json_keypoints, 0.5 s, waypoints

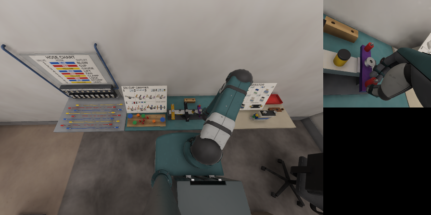R 422 -208 101, 0 0 -100, 85 -53 0, 15, tips 15 32 124, 24 62 125, 6 62 126. Head 0 62. Camera 4 173 1037, 47 0 -88, 0 -100 0
{"arm": {"points": [421.9, -208.1, 220.8, 407.1, -199.0, 100.8, 436.8, -217.5, 100.8], "thumb": [15.2, 32.0, 124.3], "index": [23.8, 62.2, 125.2], "middle": [6.5, 61.8, 125.6]}, "head": [0.001, 1.083]}

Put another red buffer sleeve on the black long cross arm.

{"arm": {"points": [422.1, -207.0, 232.6, 404.0, -196.0, 112.6, 440.0, -218.5, 112.6], "thumb": [15.1, 27.8, 124.3], "index": [23.8, 65.3, 125.3], "middle": [6.5, 64.9, 125.6]}}
